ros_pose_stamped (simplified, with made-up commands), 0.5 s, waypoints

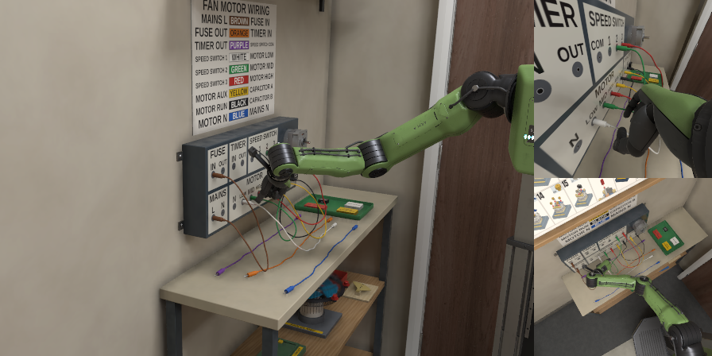R 377 -667 175, 16 -48 -86, -93 -37 3, 11, tips 17 28 106, 18 66 107, 7 44 74, -10 41 66. Base. Camera 1390 485 647, -64 -72 -25, -75 66 2
pose: {position: {x: 0.3767, y: -0.6667, z: 0.1746}, orientation: {x: 0.800, y: -0.539, z: 0.210, w: 0.161}}
gripper: {position: 0.0112}
thumb: {thumb_x: 0.0171, thumb_y: 0.0285, thumb_z: 0.1064}
index: {index_x: 0.0177, index_y: 0.0657, index_z: 0.1074}
middle: {middle_x: 0.0066, middle_y: 0.0436, middle_z: 0.0740}
ring: {ring_x: -0.0100, ring_y: 0.0405, ring_z: 0.0656}
base: {forward: 0.0000, left: 0.0000, turn_left: 0.000}

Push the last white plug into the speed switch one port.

pose: {position: {x: 0.3116, y: -0.5791, z: 0.1415}, orientation: {x: 0.897, y: -0.335, z: 0.213, w: 0.195}}
gripper: {position: 0.0113}
thumb: {thumb_x: 0.0171, thumb_y: 0.0283, thumb_z: 0.1064}
middle: {middle_x: 0.0066, middle_y: 0.0435, middle_z: 0.0733}
ring: {ring_x: -0.0099, ring_y: 0.0405, ring_z: 0.0657}
base: {forward: 0.0001, left: 0.0000, turn_left: 0.000}
